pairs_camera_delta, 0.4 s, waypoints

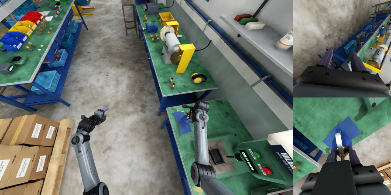R 350 162 805, 0 50 87, -28 83 -48, 39. L -322 114 770, 12 -24 96, 32 -91 -27, 55. Base. Head 0 60. Camera 959, 0 -50 -87

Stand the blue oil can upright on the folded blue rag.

R: position x=+6 y=+14 z=+47 rotation rx=-0.1 ry=+0.4 rz=-0.1 grip=-39 | L: position x=+0 y=+1 z=+0 | base forward=+0 left=+0 turn_left=+0.0 | head pan=+0.1 tilt=+0.0
